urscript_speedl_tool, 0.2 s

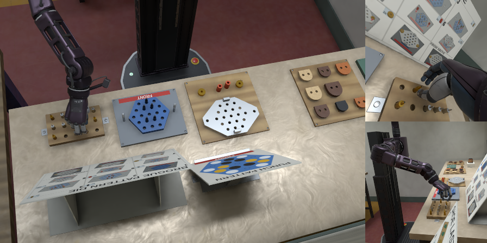R -223 1050 457, 0 100 -9, -11 -9 -99, 18, tips 13 24 104, 20 54 105, 5 55 105, -9 34 55, -18 33 50. Base. Camera 1908, 8 90 42, 100 -9 0

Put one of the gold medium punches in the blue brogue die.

speedl(in_tool([-0.004, -0.006, 0.070, -0.02, -0.02, 0.04]), a=5)
rq_move(199)
set_thumb([0.000, 0.000, 0.000])
set_index([0.000, 0.000, 0.000])
set_middle([0.000, 0.000, 0.000])
set_ring([0.000, 0.000, 0.000])
set_little([0.000, 0.000, 0.000])
set_base([0.000, 0.000, 0.00])
